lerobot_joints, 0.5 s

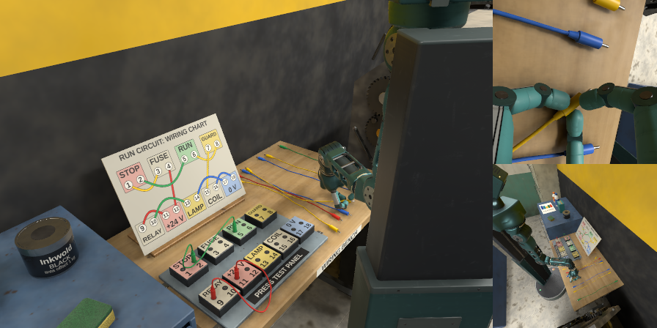R joints -18 -2 94 -16 -62 159, 417 9 5, 3 -50 -87, -84 -48 25, 13, tips 0 -15 136, 13 7 136, -13 8 136. Torso joints 775. Base. Camera -655 310 757, 87 3 -48, 1 -100 -4
{"j1.pos": -18.2, "j2.pos": -1.9, "j3.pos": 94.3, "j4.pos": -16.0, "j5.pos": -61.7, "j6.pos": 159.5, "grip.pos": 9, "thumb_x.pos": 0.0, "thumb_y.pos": -15.1, "thumb_z.pos": 135.5, "index_x.pos": 12.5, "index_y.pos": 7.2, "index_z.pos": 135.7, "middle_x.pos": -13.1, "middle_y.pos": 7.6, "middle_z.pos": 135.6, "t1.pos": 774.6, "forward.pos": 0.0, "left.pos": 0.0, "turn_left.pos": 0.0}

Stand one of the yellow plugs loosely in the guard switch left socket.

{"j1.pos": -18.3, "j2.pos": -2.1, "j3.pos": 97.7, "j4.pos": -15.7, "j5.pos": -64.8, "j6.pos": 158.6, "grip.pos": 5, "thumb_x.pos": 0.0, "thumb_y.pos": -12.9, "thumb_z.pos": 134.7, "index_x.pos": 10.5, "index_y.pos": 5.9, "index_z.pos": 134.3, "middle_x.pos": -10.5, "middle_y.pos": 6.2, "middle_z.pos": 133.9, "t1.pos": 774.7, "forward.pos": -0.1, "left.pos": 0.0, "turn_left.pos": 0.0}
